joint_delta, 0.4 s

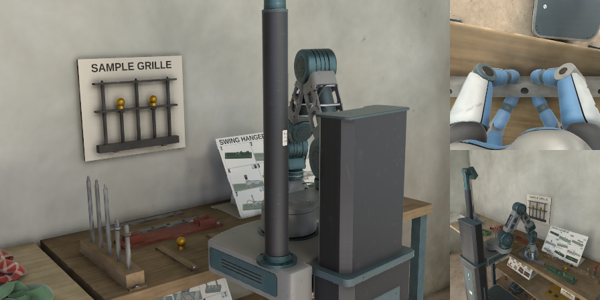R joints 95 -72 20 137 0 22 -73, 293 -270 22, 0 0 -100, 64 76 0, 33, tips 0 -25 157, 25 0 156, 0 27 157, -28 0 157. Torso joints 590. Base. Camera -860 964 600, 76 -63 -19, -64 -77 -2

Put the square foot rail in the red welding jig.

R450482447494500557576485t500525487i466500480m500464478r537500478 B500500500
